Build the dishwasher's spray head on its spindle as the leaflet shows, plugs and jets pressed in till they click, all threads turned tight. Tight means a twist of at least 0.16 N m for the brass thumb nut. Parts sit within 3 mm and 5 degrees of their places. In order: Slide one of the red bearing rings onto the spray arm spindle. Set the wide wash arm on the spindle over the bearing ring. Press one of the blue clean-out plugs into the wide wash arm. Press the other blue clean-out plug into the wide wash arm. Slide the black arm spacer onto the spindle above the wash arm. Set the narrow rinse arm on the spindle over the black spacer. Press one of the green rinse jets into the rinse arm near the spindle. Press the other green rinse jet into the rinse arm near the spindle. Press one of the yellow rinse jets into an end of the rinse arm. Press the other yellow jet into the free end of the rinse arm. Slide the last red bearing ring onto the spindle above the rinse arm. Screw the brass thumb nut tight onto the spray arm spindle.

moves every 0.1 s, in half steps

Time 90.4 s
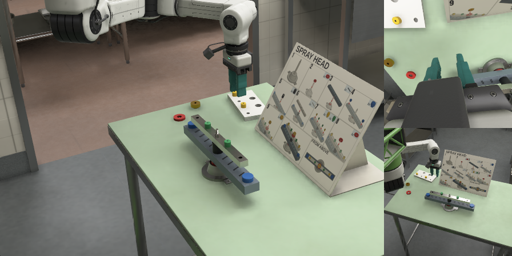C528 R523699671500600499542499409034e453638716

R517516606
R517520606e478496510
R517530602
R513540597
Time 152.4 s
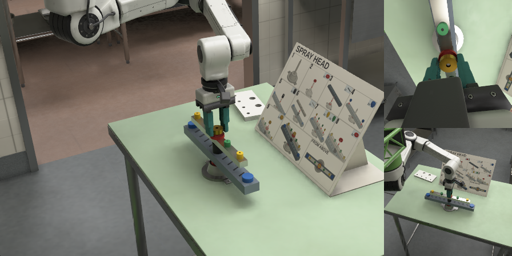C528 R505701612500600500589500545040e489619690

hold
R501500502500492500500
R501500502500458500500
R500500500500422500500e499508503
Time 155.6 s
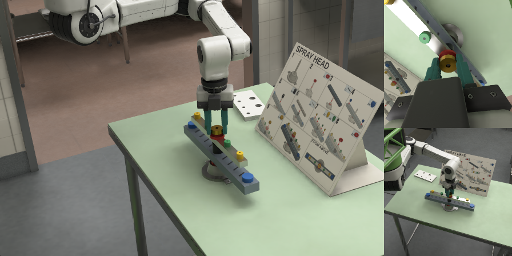C528 R505701612500600500401500517032e487628692

R500500500500600500500
R500500500500600500500
R500500500500600500500e503486497
R500500500500600500500
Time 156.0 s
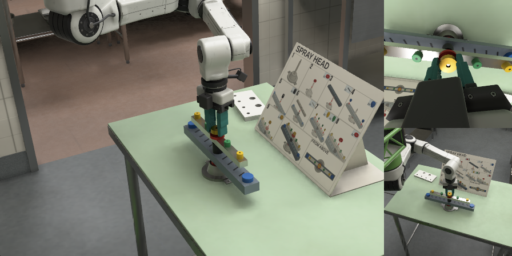C528 R505701613500600500438500578032e488625691

R500500500500600500500e503484497
R500500500500600500500
R500500500500600500500
R500500500500600500500e503492497
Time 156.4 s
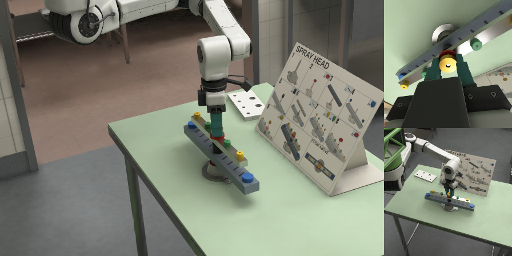C528 R504701613500600500506500600032e488623691

R499500498500602500500
R499500498500602500500
R499500498500600500500e503484497
R499500498500594500500
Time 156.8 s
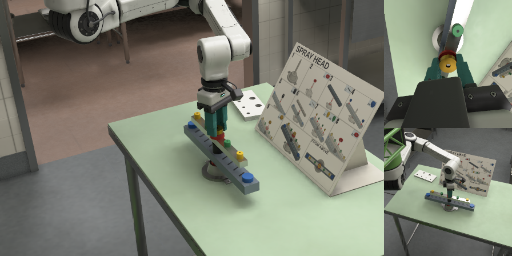C528 R505701613500600500571500571032e489620690

R499500498500562500500
hold
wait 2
R500498500500502500514
hold
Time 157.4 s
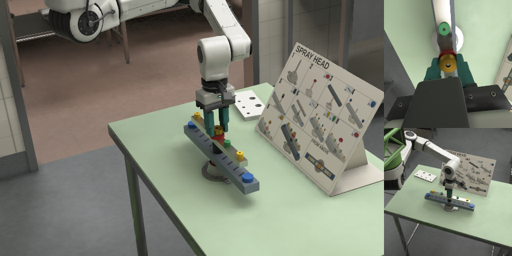C528 R505701613500600500587500549033e489619690

hold
hold
hold
hold
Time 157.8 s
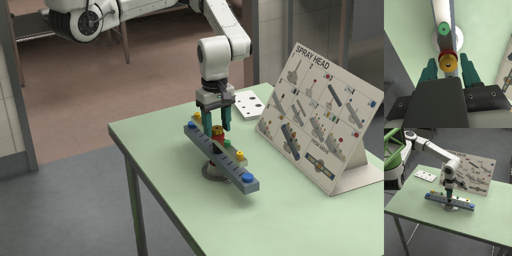C528 R505701612500600500587500549047e489619690

R499486498500500500540
R499458498500500500540
R502432493500494500538
R508416485500486500500e501452496
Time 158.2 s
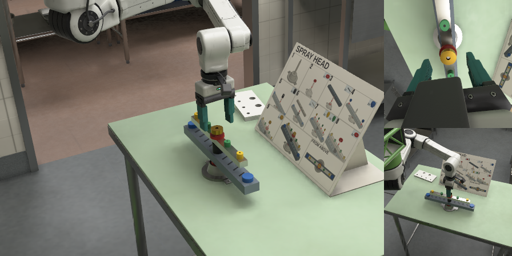C528 R505693612500600500587500550074e488615690

R515414470500480500500e511448477
R522422453500476500500e523452461
R528434440500476500500e531464447
R531444435500478500500e534470438
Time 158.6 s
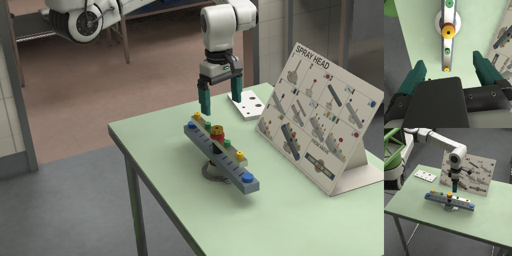C528 R509677603500600500577500563094e492605683

R528454440500480500500e530476444
R523464450500484500500e523482454
R515476470500490500500e513488470
R506490487
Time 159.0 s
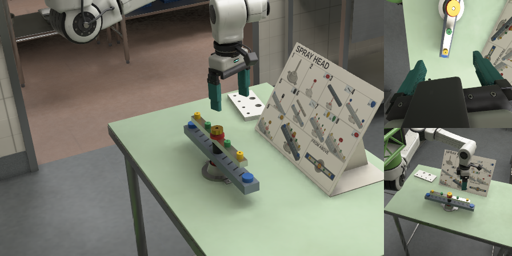C528 R514669593500600500569500572094e497601673

hold
hold
hold
hold
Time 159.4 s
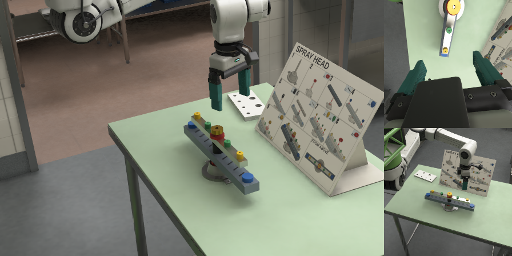C528 R514669592500600500569500572094e497601672

hold
hold
hold
hold
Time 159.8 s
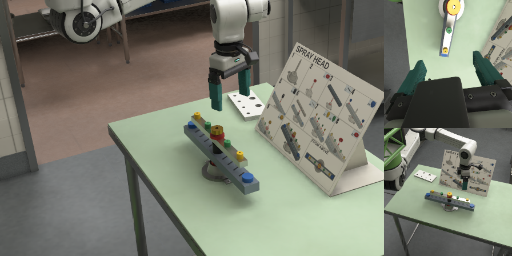C528 R514669592500600500569500572094e497601673

done
